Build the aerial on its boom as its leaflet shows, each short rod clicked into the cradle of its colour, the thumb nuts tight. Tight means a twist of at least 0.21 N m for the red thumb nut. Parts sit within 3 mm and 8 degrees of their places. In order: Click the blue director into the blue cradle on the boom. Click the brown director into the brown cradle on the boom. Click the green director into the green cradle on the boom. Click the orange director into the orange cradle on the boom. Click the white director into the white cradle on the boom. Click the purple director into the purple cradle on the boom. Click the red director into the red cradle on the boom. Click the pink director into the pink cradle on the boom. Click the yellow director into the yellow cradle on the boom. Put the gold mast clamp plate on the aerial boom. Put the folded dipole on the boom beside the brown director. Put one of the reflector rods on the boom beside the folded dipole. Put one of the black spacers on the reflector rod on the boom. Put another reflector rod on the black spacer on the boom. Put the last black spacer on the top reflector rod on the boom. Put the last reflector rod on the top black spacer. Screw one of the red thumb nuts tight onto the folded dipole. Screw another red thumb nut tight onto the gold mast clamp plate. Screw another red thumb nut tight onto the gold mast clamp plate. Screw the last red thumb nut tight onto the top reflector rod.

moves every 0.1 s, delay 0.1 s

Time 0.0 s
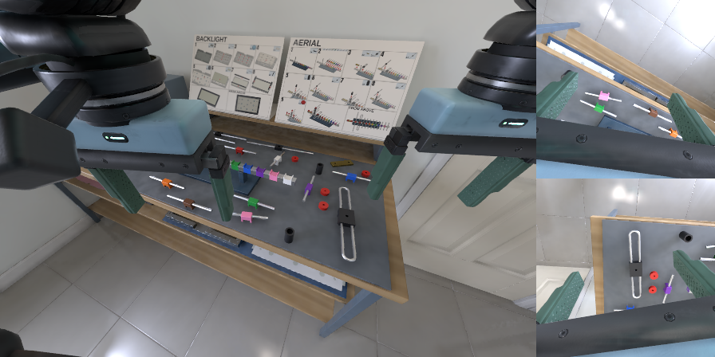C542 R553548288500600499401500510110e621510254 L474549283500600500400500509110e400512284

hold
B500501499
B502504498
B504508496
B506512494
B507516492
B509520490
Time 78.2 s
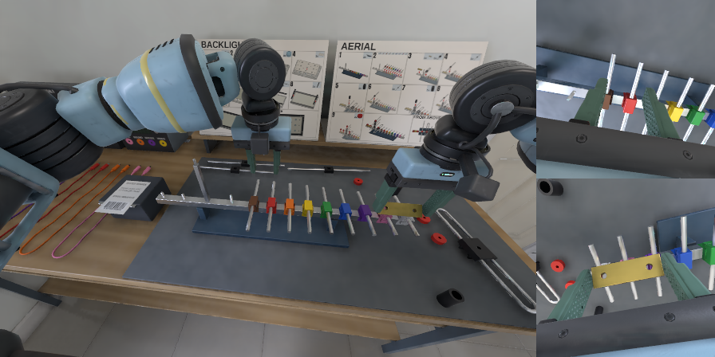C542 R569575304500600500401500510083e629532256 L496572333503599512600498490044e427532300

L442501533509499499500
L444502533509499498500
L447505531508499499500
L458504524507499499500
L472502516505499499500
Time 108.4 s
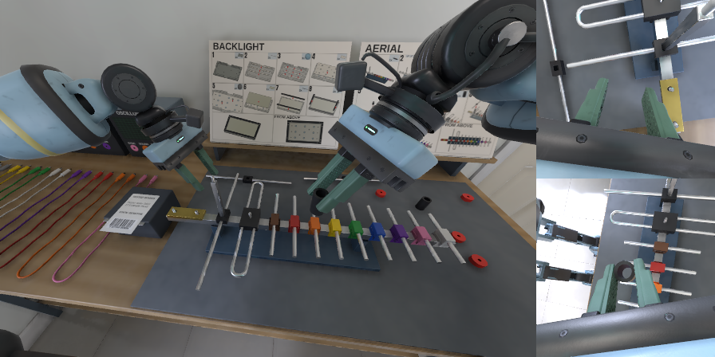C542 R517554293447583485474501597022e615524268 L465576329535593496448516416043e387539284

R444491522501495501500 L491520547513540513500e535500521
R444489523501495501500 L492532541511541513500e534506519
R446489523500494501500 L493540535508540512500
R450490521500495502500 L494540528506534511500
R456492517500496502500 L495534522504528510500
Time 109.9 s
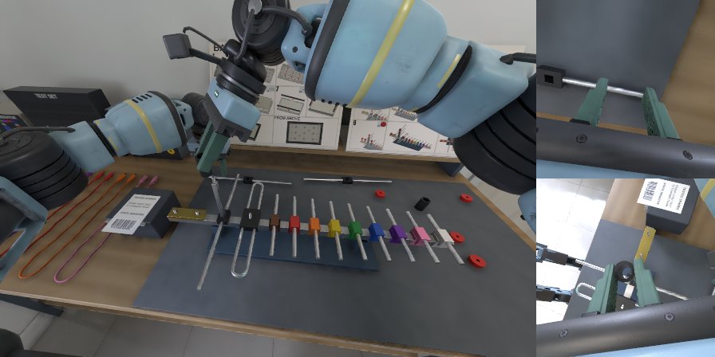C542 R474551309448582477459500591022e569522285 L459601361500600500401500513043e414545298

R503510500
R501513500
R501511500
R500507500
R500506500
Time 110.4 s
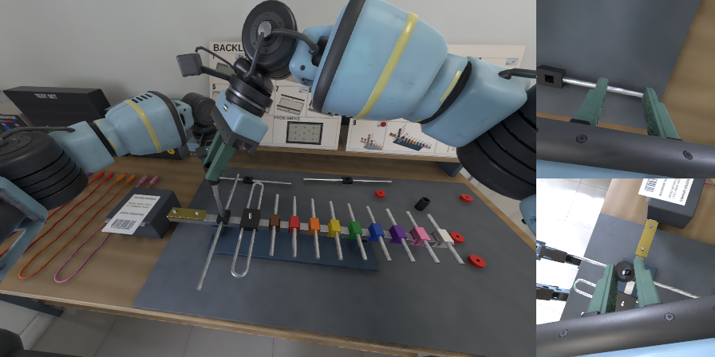C542 R476556309448582477459500591022e572525286 L459601361500600500401500513043e414545298

R500506500
R500504500
R500502500
hold
hold
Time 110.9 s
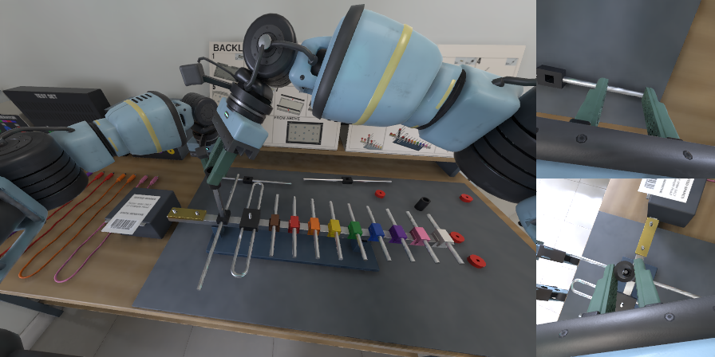C542 R475558309448582477459500591022e572526286 L459601361500600500401500513043e414545298

R500506500
R500514500
R500525500e503510502
R500533500500500501500e504514503
R500536500e505518504
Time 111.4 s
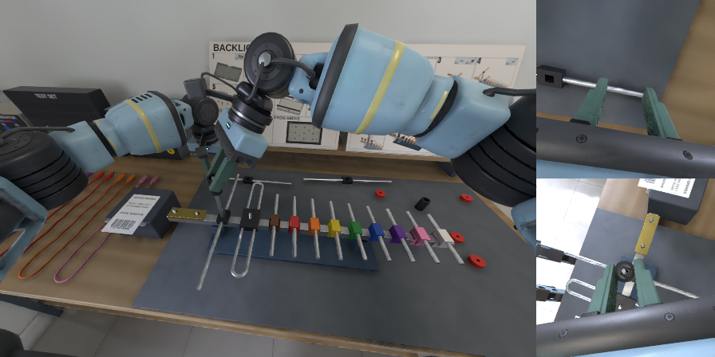C542 R475565309448582477459500591022e573530287 L459600360500600500401500513043e414545298

R500534500e503518503
R500528500e502514502
R500518500e500508501 Le500497500
R500510501
R500504500500500500513 L500498500
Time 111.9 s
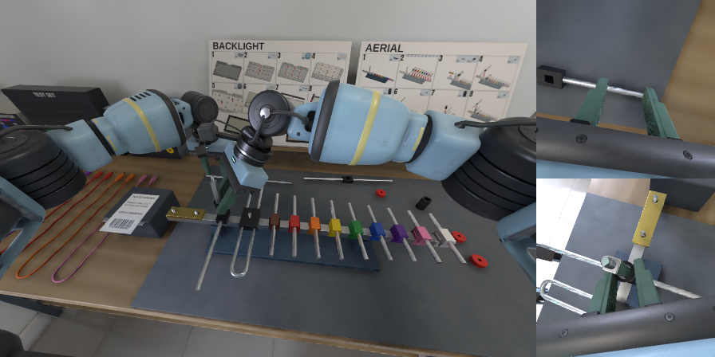C542 R475580308448582477459500591022e574536288 L459599360500600500401500513043e414544298

R500501500 L502492499
R501499500 L506485499
R505492502 L523487497
R513484505500501499500 L540493495
R530481509499505497500 L550501494
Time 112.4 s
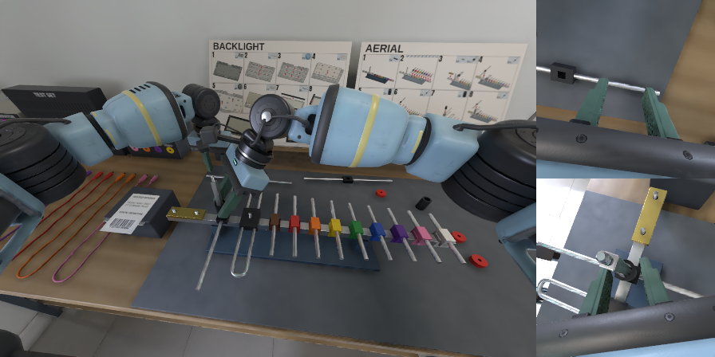C542 R476579309448582477459500591035e575536288 L463595360500600500401500513043e417542299

R547483510498510495500 L549508495e534501505
R558492510497514493500 L535512496
R564502509497518491500 L517512498
R564506508497520491500e545488479 L505509500
R564506508498520491500
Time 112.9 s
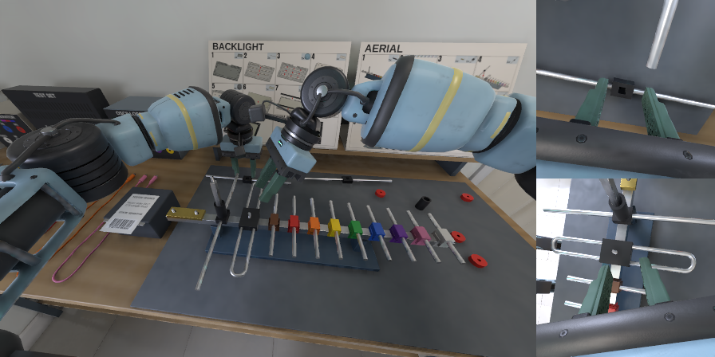C542 R506574314453587486484507598035e599528279 L483599358500600500401500513043e431544301

R565504509498520492500
R566503509498521492500
R566503509499521493500e535495472
R565502509499521494500e533495470
R565501509500521494500e530498470
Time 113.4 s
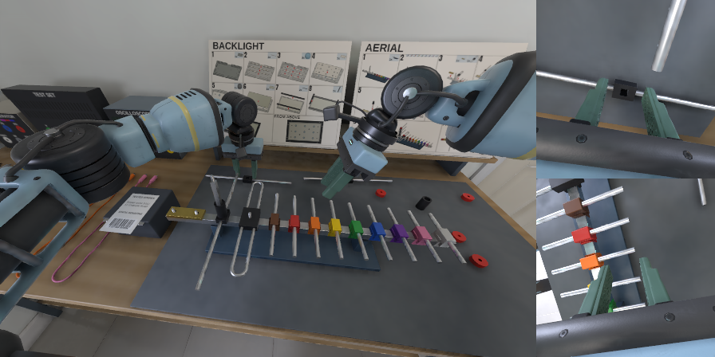C542 R538576319462592498521510597035e616526267 L484599358500600500401500513043e431544301

R566502509500522495500e526501472
R565504509501522496500e525504471
R565508509501522496500e522506473 L500500500
R564512509502522497500e520507473
R564516509502522498500
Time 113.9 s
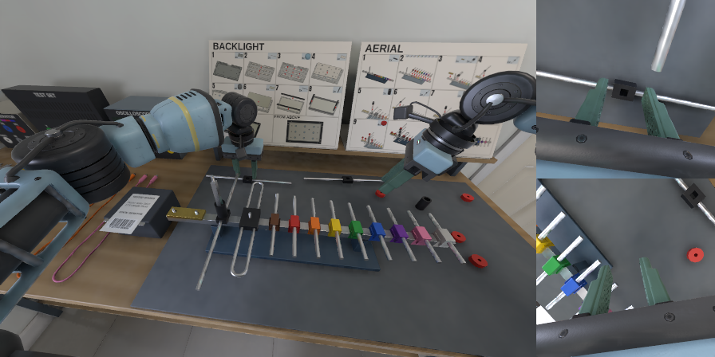C542 R574578324472595513559506580035e631528251 L484600358500600500401500513043e431544302

R563519509503522498500
R561521509503522498500
R555520507503520499500
R547518507503517500500
R530516506502511500500e504506492
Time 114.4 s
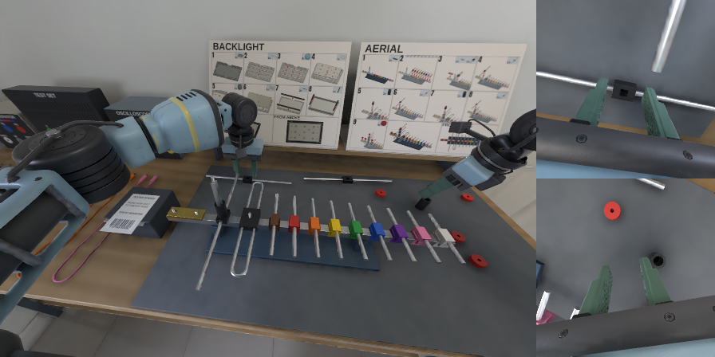C542 R611589329484595528588501547035e640536238 L484600358500600500401500513043e431544301

R513513505502505500500e501502498
R504508503
hold
hold
hold
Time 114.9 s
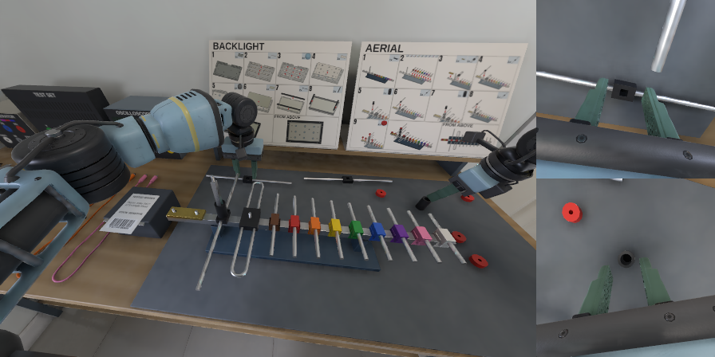C542 R617593330486594531591500541035e640536237 L484600358500600500401500513043e431544301

R499509502 L499508501
R498518504 L499515503
R498522506 L499519503
R497519507 L500518501
R498512504 L500511500
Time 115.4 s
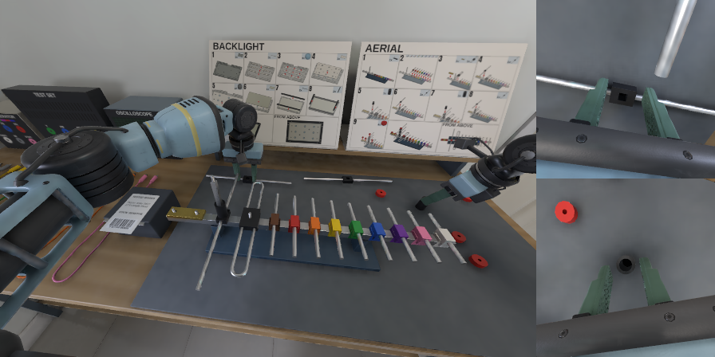C542 R616600332486594531591500541035e640538239 L483605359500600500401500513043e432547302

R499505501500500500466 L500506500500500500460
L500502500500500500460
R500500500 L500500500500500500461
L500500500
hold
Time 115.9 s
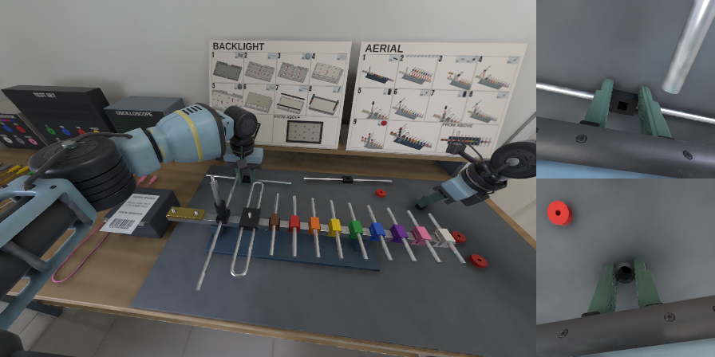C542 R616603333486594531591500541022e639539241 L483608359500600500401500513031e432549302

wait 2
R500499500 L500499500
R500497499 L500497500
R501490497 L500490500
R500481494 L500481499500502500500
R490469489499498500500 L499467495500509500500e493482498
R476460485499495500500 L498454490501516500500e489475498
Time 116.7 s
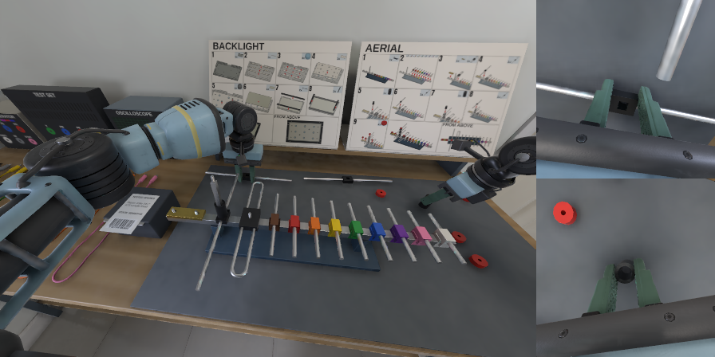C542 R616598332486594531591500541021e640538239 L483604358500600500401500514031e432547301

R462457484499493499500 L497446486500523500500e490470497
R453461485499492499500 L497443483500529500500
R448466486499491500500e493481507 L498442483500531500500
R446471485500491500500 L497443482499531501500
R444474485500491500500 L497443478500532501500
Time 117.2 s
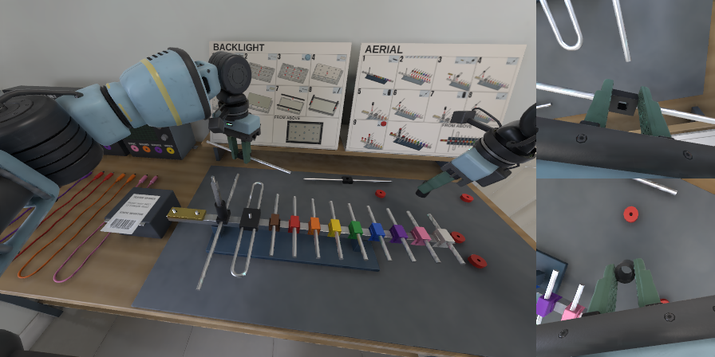C542 R595578324483594528585500552021e639530239 L482575351501600501417500556031e426532300

R442477484499491501500 L496447472500534500500e488469489
R441481484499491501500 L494462462500535500500e480470487
R440484484500491500500 L492476452500534500500e471475484
R439484484500491500500 L491490445499533500500e467487485
R440482484500492501500 L491498443499531500500e469497488
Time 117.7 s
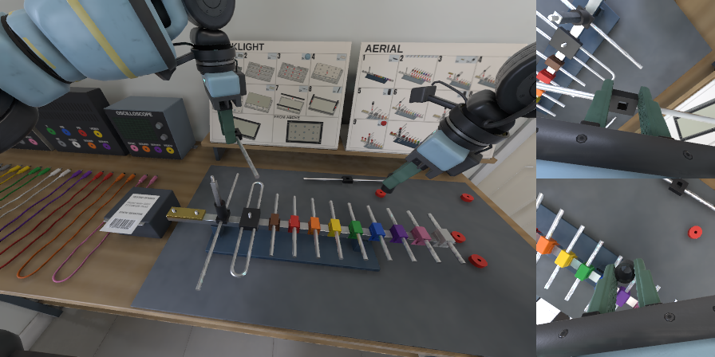C542 R559565314478595524574500567021e628518251 L479550330500600501473499596031e413516292

R441480484500492501500 L493503450499525500500e476501491
R443479484500491501500 L495504461499519500500
R445478485501491501500e468488524 L497508478499511500500
R449478486501492501500 L499513491500505500500
R462483490500494501500 L500509498500501500500
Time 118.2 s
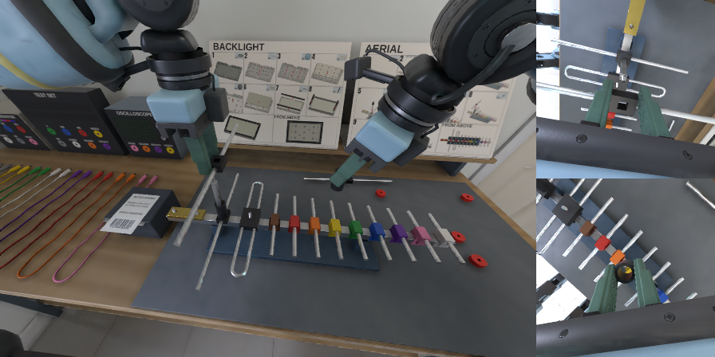C542 R531554306474594521564500577021e615510261 L476552310500600500509500600031e405517289

R476489494 L500503500
R490495497500499500500
R498498499500499500500
hold
hold
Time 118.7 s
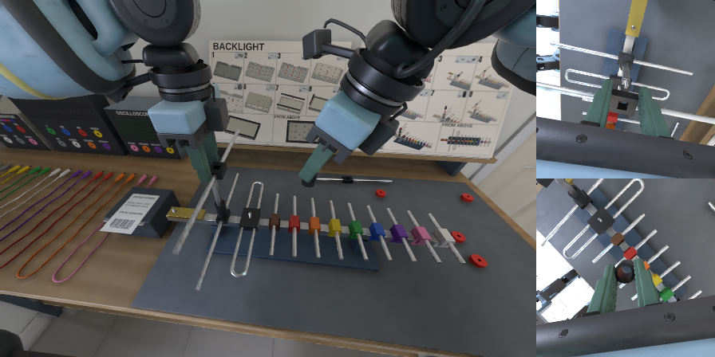C542 R519549303473594520559500581021e606506265 L476554309500600500510500599031e404518289

L496501500
L491501501
L491503501500499500500
L494506501
L497510501
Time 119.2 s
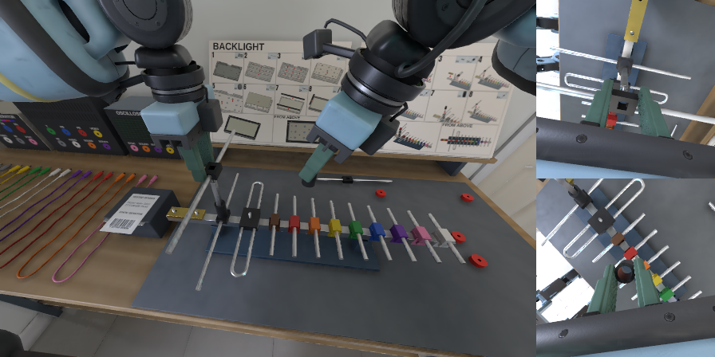C542 R519549303472594520559500581021e606506265 L473555309500600500509500600031e401520288

L499512500
L500510500
L500507500
L500506500
L500507500
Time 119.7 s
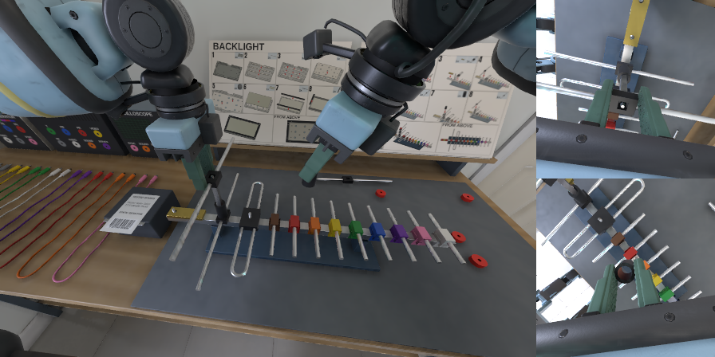C542 R519549303473594520559500581021e606506265 L472560309500600500509500600031e400522288

hold
hold
hold
L500506500
L500513500
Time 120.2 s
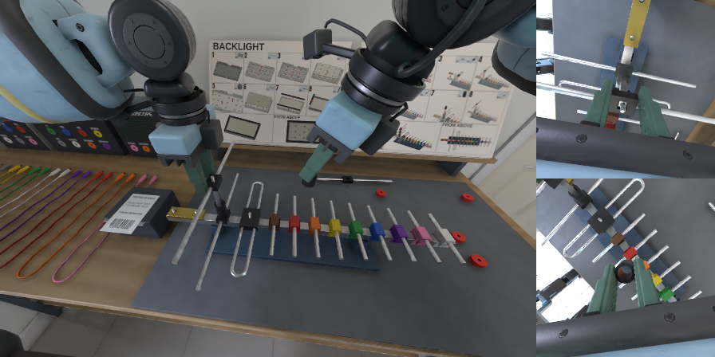C542 R519549303473594520559500581021e606506265 L472562309500600500509500600031e400523289

L500522500
L500528500e497509501
L500525500
L500516500
L500509500
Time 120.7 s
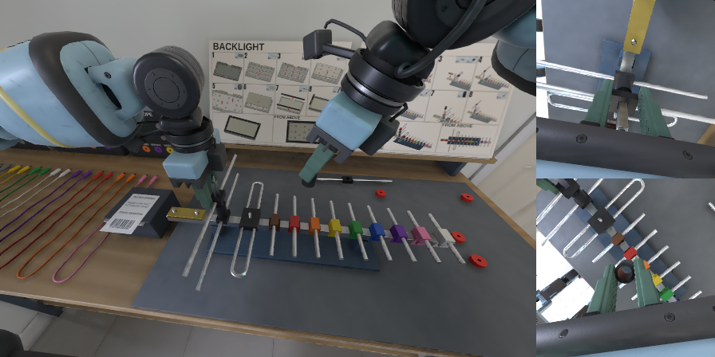C542 R519549303473594520559500581021e606506265 L472573309500600500509500600031e399528289

L500504500499500500512
hold
L500501500500500500500
hold
L500498500
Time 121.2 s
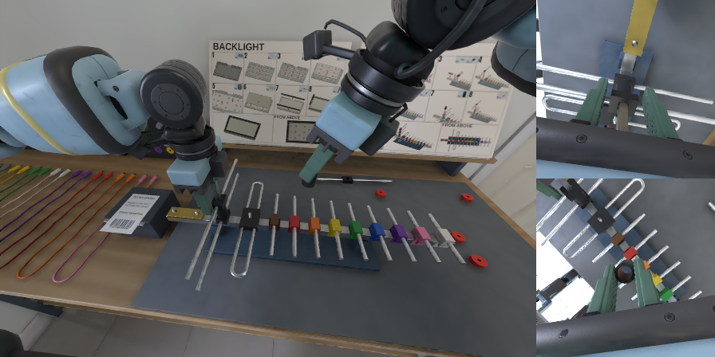C542 R519549303473594520559500581021e606506265 L472576309500600499509501600043e399529290

L500491500
R500499500 L500482501
R500492499 L497469506
R497485498e496499502 L493460512
R480483500e481498511 L486463526
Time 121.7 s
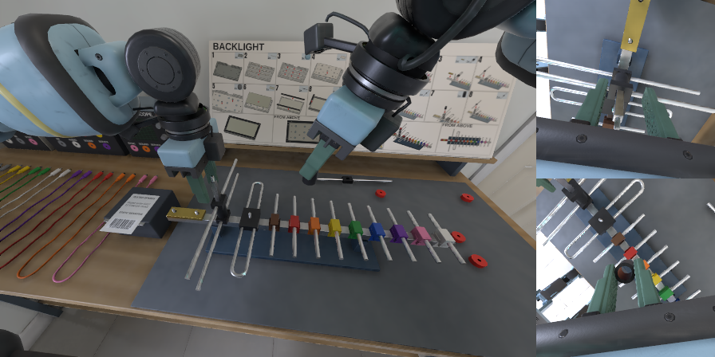C542 R518546302472594520559500581021e606506265 L471563312500600499509500600043e399524289

R460485504e463493517 L479473539500500500497
R444491507e450489518 L473483548
R437497507 L471490551501501500500
R439506506 L472493550e508495503
R445514506 L475494547e511489502
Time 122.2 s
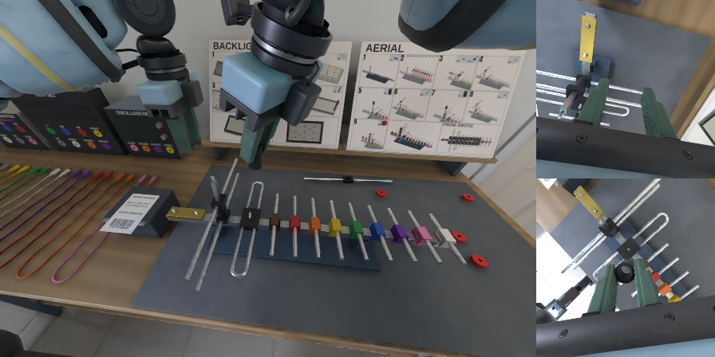C542 R493542305473594519559500581021e585502273 L459554334501600499510501599040e401522289

R463518506 L482493535e511490502
R481517505 L489495522e509495502
R494511503 L495497510
hold
hold
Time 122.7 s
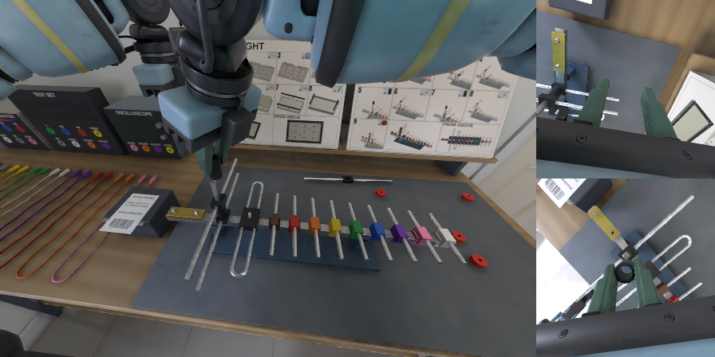C542 R479549307473594520559500581021e569504277 L451551347501600500510500599040e406519290

hold
hold
R500500500
R498500502502500503500
R494500505506500509500 L500500500
R492501506508500512500
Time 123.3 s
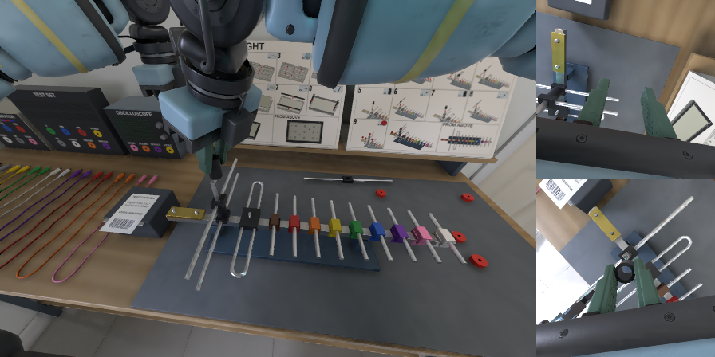C542 R479549307471593521559500581021e570504277 L451551347500600500510500599040e406519290

R493503505508500511500
R495507504506500508500
R497512502
R500512501
R500515501
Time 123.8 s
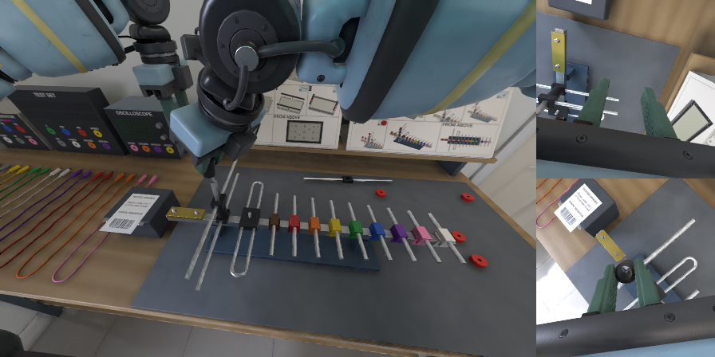C542 R475551310456584532559500581022e576507278 L451551347500600500510500599040e405519290

R499518501
R499521501
R499523501
hold
hold
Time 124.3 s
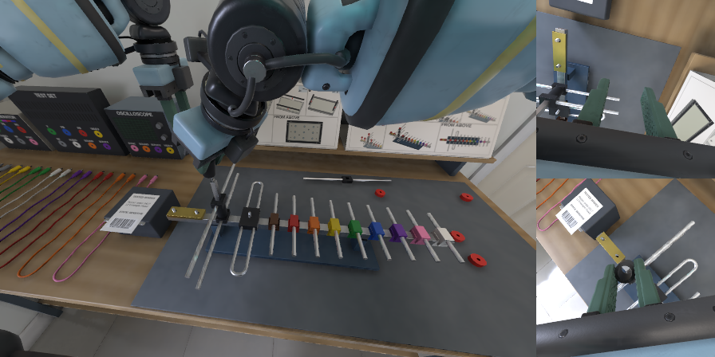C542 R475551310454582534559500581022e577507279 L451551347500600500510500599040e405519290

hold
hold
R500515501
R500507501
R500499501
